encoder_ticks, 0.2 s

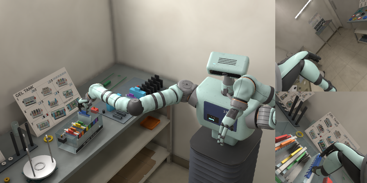R joints 90 37 109 78 -59 -60 -7, 368 -749 1023, 1 -6 -100, 19 -98 6, 20, tips 13 16 105, 12 60 105, 6 38 52. L joints 136 74 -81 97 138 -112 90, 454 188 1352, 0 0 -100, -100 0 0, 81, tips 13 10 103, 18 -89 104, 3 -90 105. Torso joints 265. Base. Camera 1420 576 2203, -64 -55 -54, -62 78 -4
3071,2465,3286,2941,1377,1369,1965,20,13,16,105,12,60,105,6,38,52,3590,2884,1130,3146,3617,771,3072,81,13,10,103,18,-89,104,3,-90,105,265,0,0,2048

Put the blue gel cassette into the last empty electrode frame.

3042,2455,3306,2939,1399,1389,1955,5,14,28,103,14,50,103,6,37,53,3590,2884,1130,3146,3617,771,3072,81,13,10,103,18,-89,104,3,-90,105,265,0,0,2048
